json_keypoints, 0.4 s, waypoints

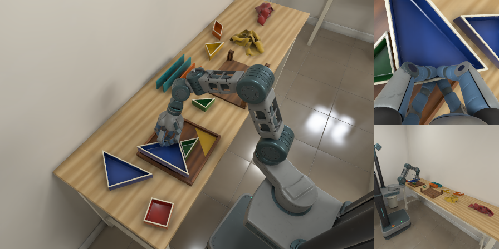R 595 157 76, 1 40 -92, 99 13 7, 5, tips 0 -12 156, 13 0 157, 0 12 157, -14 0 156. Base. Camera 163 541 963, 38 -47 -80, -76 -65 2
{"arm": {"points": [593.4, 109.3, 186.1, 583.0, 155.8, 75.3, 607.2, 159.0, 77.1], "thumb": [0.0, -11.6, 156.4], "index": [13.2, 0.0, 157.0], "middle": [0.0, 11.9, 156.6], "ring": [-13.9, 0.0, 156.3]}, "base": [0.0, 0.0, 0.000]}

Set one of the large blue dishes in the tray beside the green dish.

{"arm": {"points": [590.2, 103.5, 171.2, 581.7, 150.6, 60.7, 601.5, 153.2, 62.1], "thumb": [0.0, 9.2, 143.0], "index": [-18.8, -1.0, 135.0], "middle": [1.0, -19.0, 133.6], "ring": [15.5, -0.5, 136.8]}}
